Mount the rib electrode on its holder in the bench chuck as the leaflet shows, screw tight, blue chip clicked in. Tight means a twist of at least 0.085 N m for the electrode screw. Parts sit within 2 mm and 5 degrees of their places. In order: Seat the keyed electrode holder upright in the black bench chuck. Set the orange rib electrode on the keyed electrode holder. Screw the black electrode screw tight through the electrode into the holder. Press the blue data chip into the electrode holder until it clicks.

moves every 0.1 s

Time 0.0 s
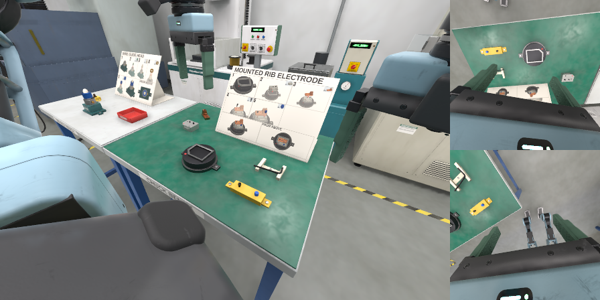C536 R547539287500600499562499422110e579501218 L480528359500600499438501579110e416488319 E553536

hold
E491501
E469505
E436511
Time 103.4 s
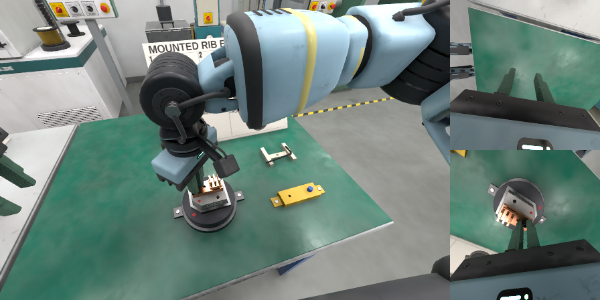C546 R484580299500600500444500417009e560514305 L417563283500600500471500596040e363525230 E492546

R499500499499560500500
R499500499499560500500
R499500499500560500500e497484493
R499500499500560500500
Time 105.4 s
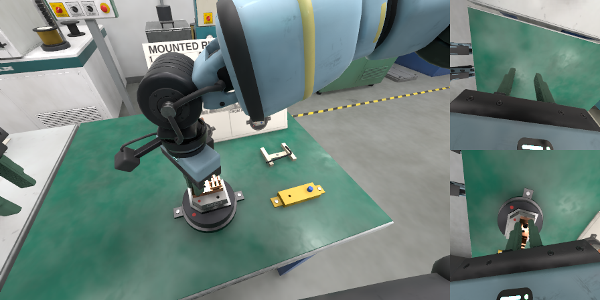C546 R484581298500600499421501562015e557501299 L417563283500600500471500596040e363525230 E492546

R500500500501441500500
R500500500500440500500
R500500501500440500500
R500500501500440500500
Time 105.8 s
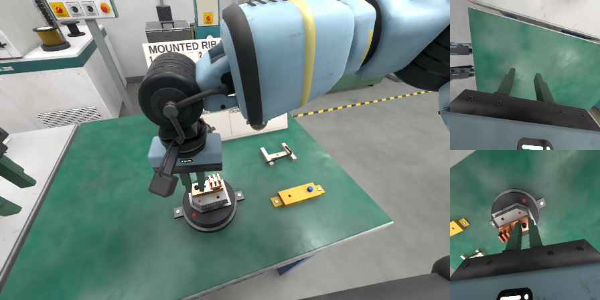C546 R484580298500600499402500478015e559509302 L417563283500600500471500596040e363525230 E492546

R501500500501440500500e503512505
R501500500501440500500
R500500500500440500500
R500501500500440500500
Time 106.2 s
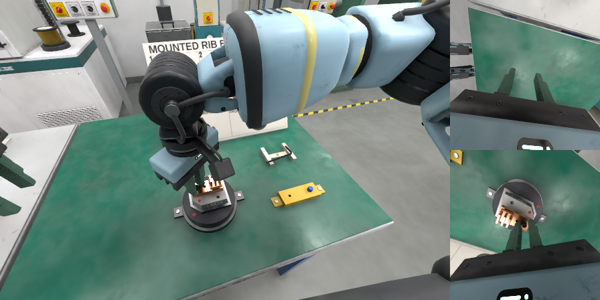C546 R484580298500600499456500410015e560514305 L417563283500600500471500596040e363525230 E492546

R500501500500439500500e501511504
R500500500500439500500
R500500500500440500500
R500501500500441500500
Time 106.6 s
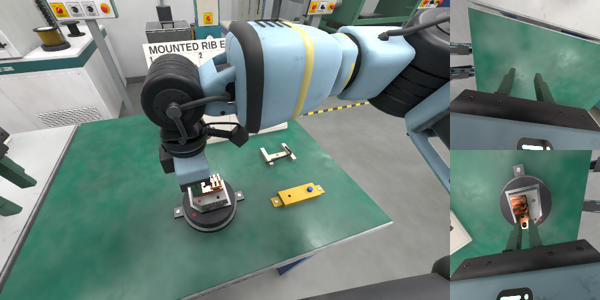C546 R484581298500600499542499409015e561520307 L417564283500600500471500596040e363525230 E492546

R500500500500441500500e500508502
R500500500500440500500
R500500500500440500500
R500500500500440500500
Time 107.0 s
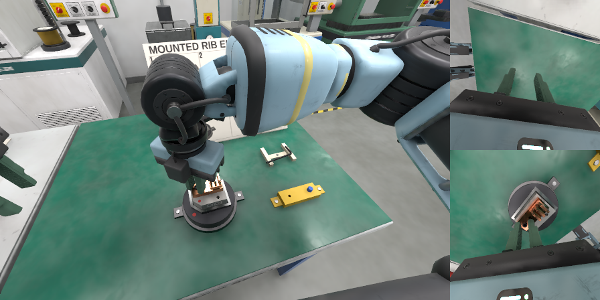C546 R484581298501600499597499476015e561524308 L417564283500600500471500596040e363525230 E492546

R500500500500440500500e499506501
R500500500500440500500
R500500500500440500500
R500500501500440500500
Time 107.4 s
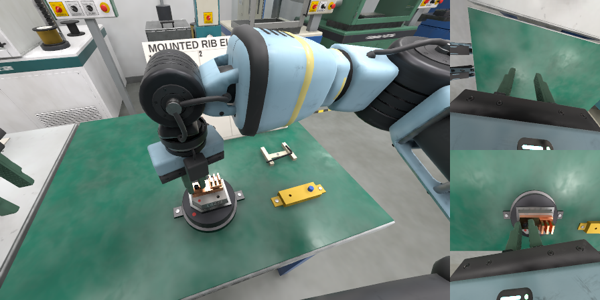C546 R484580298500600499580500560015e561527308 L417562283500600500471500596040e363524230 E492546

R500500500500440500500e500506502
R500500500500441500485
R500500500501458500500
R500501500500481500500
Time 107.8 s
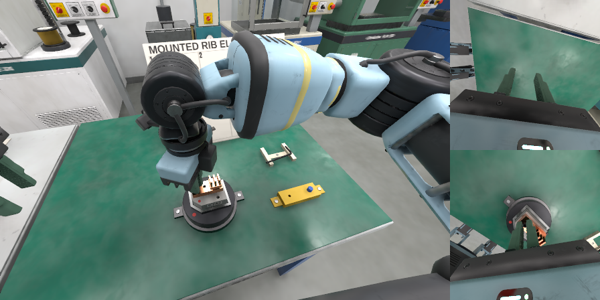C546 R484580299500600500522500598008e560531309 L417564283500600500471500596040e363525230 E492546

hold
R500501500500501500500
R500501500500518500500
R500501500500542500500
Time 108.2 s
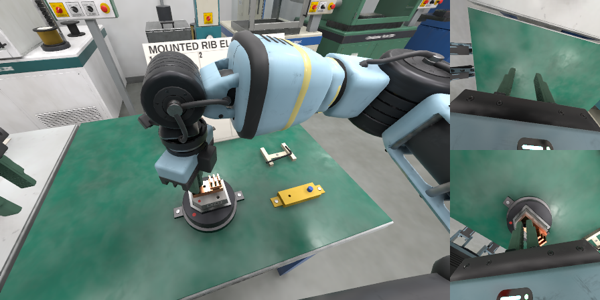C546 R484580299500600500538500593008e560531309 L417563283500600500471500596040e363525230 E492546

R500501500500556500500e502492498
R500501499500560500500
R500501499500560500500
R500501499499559500500e500491498
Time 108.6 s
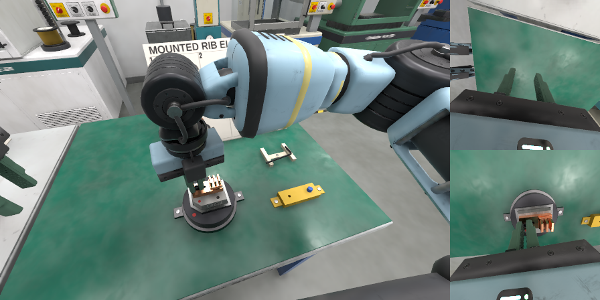C546 R484580299500600500595500530008e561528308 L417564283500600500471500596040e363525230 E492546

R500501499499560500500
R500501499500560500500
R500501499500560500500
R500501499500560500500
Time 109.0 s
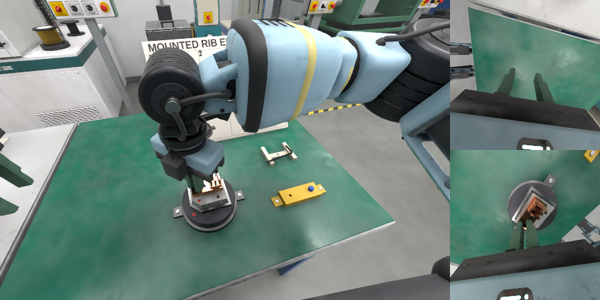C546 R484579298501600500583499445008e561523307 L417562283500600500471500596040e363524230 E492546

R499501499500560500500e500490498
R499501499500559500500
R499501499500559501500e501488497
R499501499500560501500
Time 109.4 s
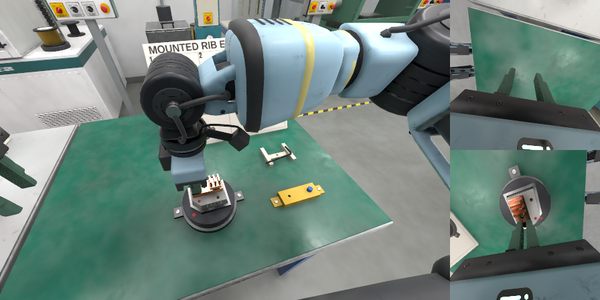C546 R484580299500600500510500401008e561519306 L417564283500600500471500596040e363525230 E492546

R499501499500560500500e500487496
R499501499499560500500
R499501499499560500500
R499501499500559500500e497487495
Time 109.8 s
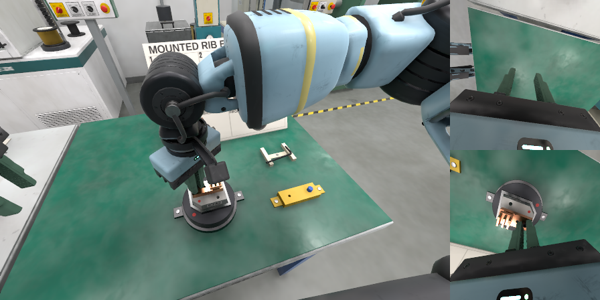C546 R484580299500600499429500430008e560514305 L417563283500600500471500596040e363525230 E492546

R499501499500560500500
R499501499500559500500
R499501499500559500500e496484493
R499501499499560500500
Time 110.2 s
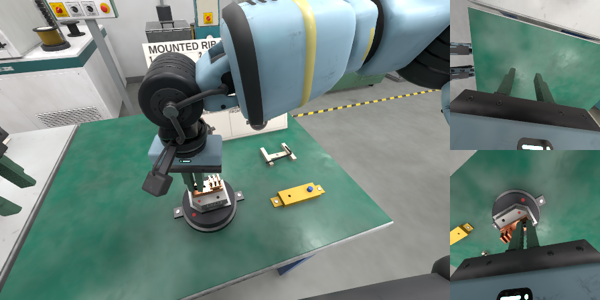C546 R484581299500600500400500510008e559508302 L417563283500600500471500596040e363525230 E492546

R499501499499560500500
R499501499500560500500e494482490
R499501499500560500500
R499501499500558500500
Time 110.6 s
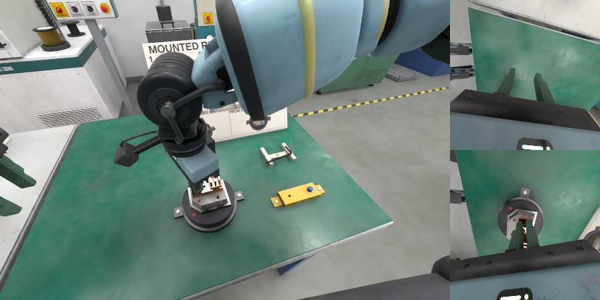C546 R484580299500600500445500584008e557500298 L417563283500600500471500596040e363525230 E492546

R499501499500541500500
R499501499500519500500
hold
hold
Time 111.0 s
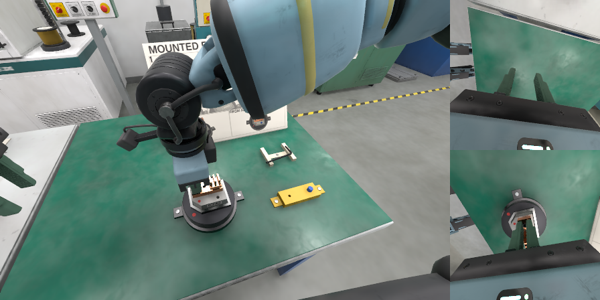C546 R484580299501600500470500596008e556497296 L417563283500600500471500596040e363525230 E492546

R500500500500500500500
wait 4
R500500500500500500510
R500500500500500500507
hold
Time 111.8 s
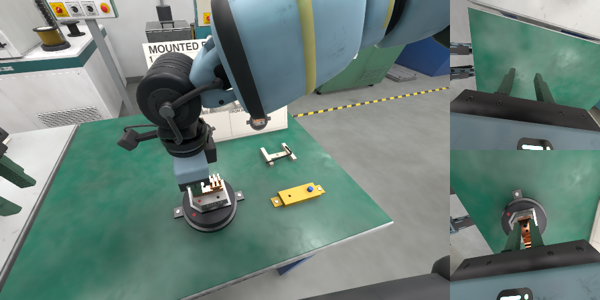C546 R484580299501600500470500596014e556497296 L417563283500600500471500596040e363525230 E492546

hold
R500500500500486500500e505514509
R499501499500463500500
R500501500499447500500
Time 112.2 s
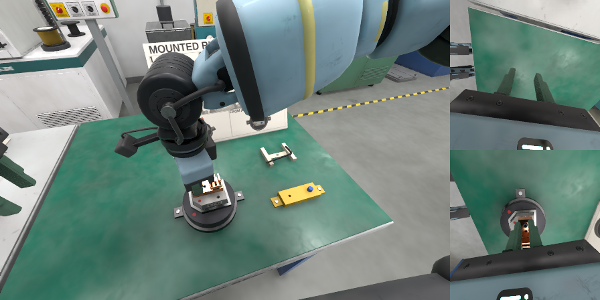C546 R484581298500600500447500585015e558502299 L417563283500600500471500596040e363525230 E492546

R500500500500442500500
R500500500500442500500
R500500500500441500500
R500500500500441500500
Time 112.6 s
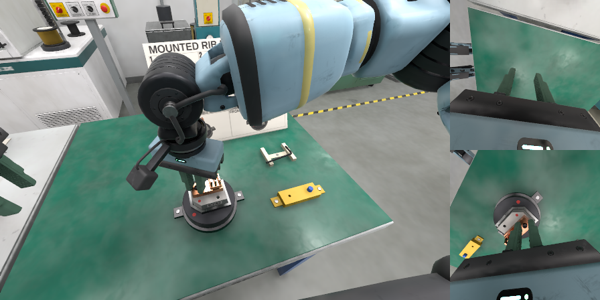C546 R484581298501600499401501515015e559510303 L417563283500600500471500596040e363525230 E492546

R500500500500441501500
R500500500500441501500e501511504
R500500500501441500500
R500500500501442500500
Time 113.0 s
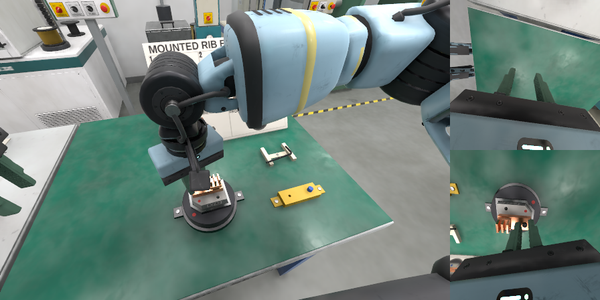C546 R484580298500600500425500434015e560515305 L417563283500600500471500596040e363525230 E492546

R500500500500442500500
R500500500500441500500
R500500500500441500500e501510503
R500500500500441500500
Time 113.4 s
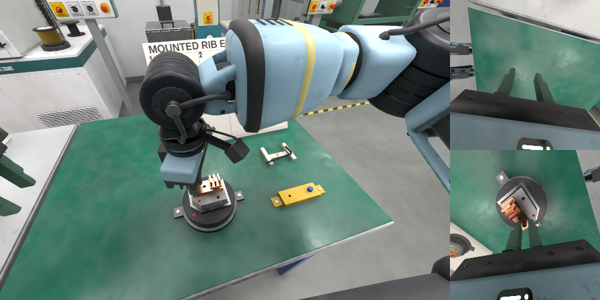C546 R484580298500600499502499400015e561521307 L417563283500600500471500596040e363525230 E492546

R500500500500441500500
R500500500500441500500
R500500500500441500500e501508502
R500500500500442500500e501504501
